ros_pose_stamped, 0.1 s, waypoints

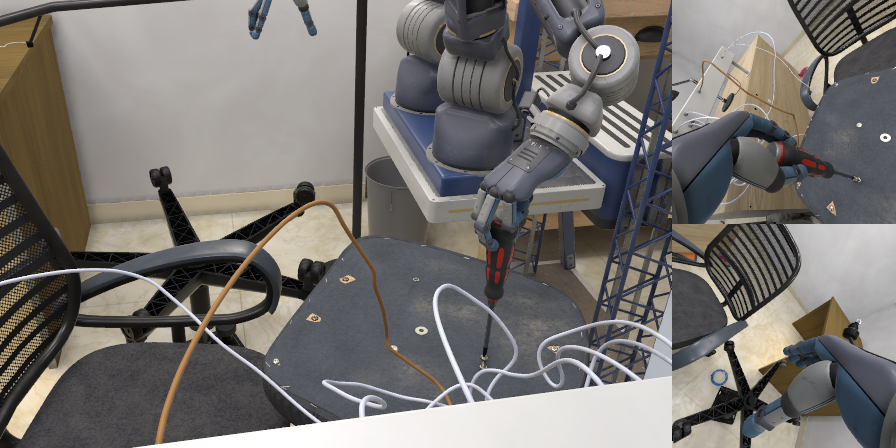R 521 8 951, 0 0 -100, 100 0 0, 81, tips 13 -10 103, 18 89 104, 3 90 105, -11 90 102. L 339 582 864, 4 3 -100, -92 -39 -5, 21, tips 12 -20 104, 20 -53 105, 5 -55 105, -8 -36 47. Camera 650 1224 1289, -16 -84 -51, -98 18 1
right_pose: {position: {x: 0.5208, y: 0.0079, z: 0.9515}, orientation: {x: -0.707, y: -0.707, z: 0.001, w: 0.000}}
right_gripper: {position: 0.0806}
right_thumb: {thumb_x: 0.0125, thumb_y: -0.0103, thumb_z: 0.1033}
right_index: {index_x: 0.0178, index_y: 0.0890, index_z: 0.1043}
right_middle: {middle_x: 0.0033, middle_y: 0.0896, middle_z: 0.1053}
right_ring: {ring_x: -0.0106, ring_y: 0.0899, ring_z: 0.1022}
left_pose: {position: {x: 0.3389, y: 0.5816, z: 0.8640}, orientation: {x: -0.832, y: 0.554, z: -0.009, w: 0.023}}
left_gripper: {position: 0.0211}
left_thumb: {thumb_x: 0.0121, thumb_y: -0.0201, thumb_z: 0.1041}
left_index: {index_x: 0.0195, index_y: -0.0528, index_z: 0.1048}
left_middle: {middle_x: 0.0055, middle_y: -0.0549, middle_z: 0.1048}
left_ring: {ring_x: -0.0083, ring_y: -0.0364, ring_z: 0.0474}

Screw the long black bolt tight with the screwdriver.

right_pose: {position: {x: 0.5208, y: 0.0079, z: 0.9514}, orientation: {x: -0.707, y: -0.707, z: 0.000, w: 0.000}}
left_pose: {position: {x: 0.3368, y: 0.5820, z: 0.8640}, orientation: {x: -0.939, y: 0.344, z: -0.003, w: 0.024}}
left_gripper: {position: 0.0059}
left_thumb: {thumb_x: 0.0138, thumb_y: -0.0421, thumb_z: 0.0971}
left_index: {index_x: 0.0187, index_y: -0.0480, index_z: 0.1037}
left_middle: {middle_x: 0.0047, middle_y: -0.0395, middle_z: 0.0982}
left_ring: {ring_x: -0.0082, ring_y: -0.0356, ring_z: 0.0483}
